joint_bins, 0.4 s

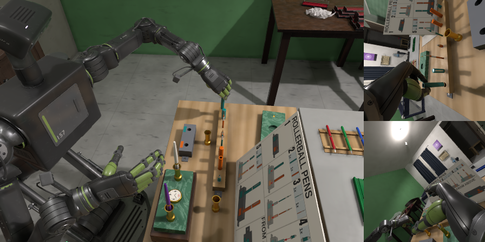R joints 24 23 -1 130 -105 53 -118, 427 -76 289, -1 100 0, 97 1 24, 96, tips 15 -12 123, 21 106 124, 4 106 125, -13 107 122, -28 104 102. L joints 101 85 -98 115 64 -53 -6, 488 420 112, 29 43 -86, -83 56 0, 3, tips 15 -33 124, 16 -58 126, 6 -44 69, -10 -40 62, -21 -40 56. Torso joints 291. Camera 726 -404 801, -34 64 -69, 91 42 -5

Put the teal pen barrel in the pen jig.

128 128 128 128 128 128 128 255 128 128 128 128 128 128 128 128 128 128 128 128 128 128 128 130 138 140 162 161 130 91 0 128 128 128 128 128 128 128 128 128 128 128 128 128 128 128 128
